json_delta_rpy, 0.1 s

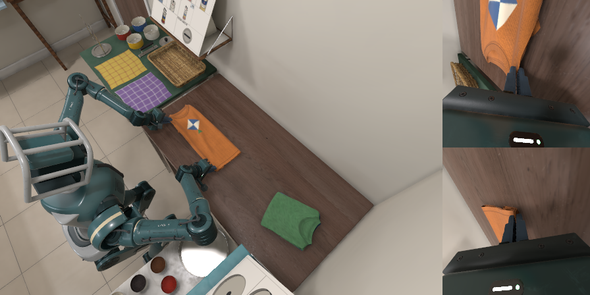R 501 -192 23, 68 -4 -73, -73 4 -68, 3. L 514 192 25, 68 -2 -73, -73 2 -68, 5. Base. Camera 246 -623 1143, 28 39 -88, 74 -67 -5

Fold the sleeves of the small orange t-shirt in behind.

{"right": {"position": {"x": -0.5, "y": -0.2, "z": -0.2}, "grip": 0.00}, "left": {"position": {"x": -0.1, "y": 0.3, "z": -0.4}, "grip": 0.06}}
